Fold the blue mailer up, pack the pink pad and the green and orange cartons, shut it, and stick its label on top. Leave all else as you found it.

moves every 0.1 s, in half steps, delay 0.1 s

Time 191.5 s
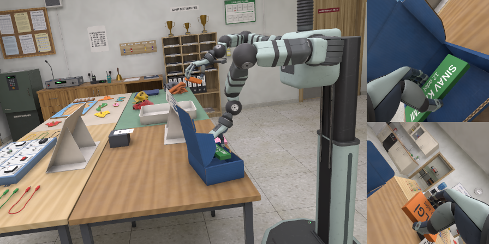C516 R512547620461591483417458463051t512508605i517574608m503571606r490571602e594506693 L526619550503600501595497530045t513491605i517433605m504434605r490434602e559518517

L496550498
L499550497
L499552497
L499550497e505544507
L503530499e504528502
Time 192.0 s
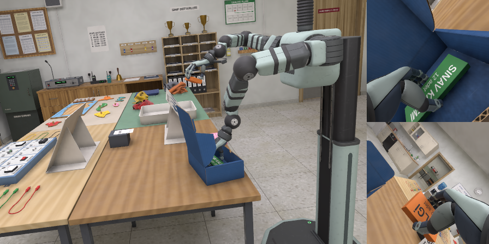C516 R512546620461591483417458463051t512508605i517574608m503571606r490571602e594506693 L524633550503600501595497530045t513491605i517433605m504434605r490434602e559529520

Le503514499
L503498499
hold
Lt500486498i500508499m500504499r500502500
Rt497515498m501487497 Lt500495500i500503500m500501500r500501500
Lt500501500i500499500m500499500r500499500
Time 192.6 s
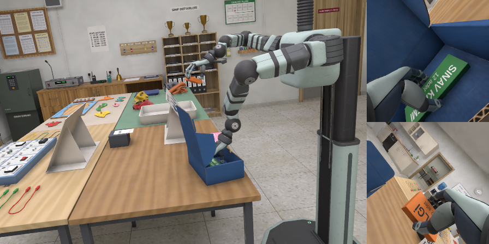C516 R512546620461591483417458463051t512508605i517574608m503571606r490571602e594506693 L524636550503600501595497530045t513491605i517433605m504433605r490434602e560533520

hold
Li500499500m500499500r500499500
Lt500501500i500499500m500499500r500498500
Lt500503500i500497500m500497500r500497500
Lt500506500i500493500m500493500r500492500
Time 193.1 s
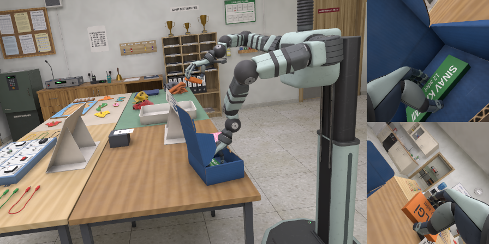C516 R512547620461591483417458463051t511508604i517574608m504570606r490571602e594506693 L524636550503600501595497530049t513493605i517431605m504432605r490432602e560533520

Rt500516498 Lt500508500i500490500m500490500r500490500
Lt499507500i500491500m500490500r500490500
hold
hold
L504492497
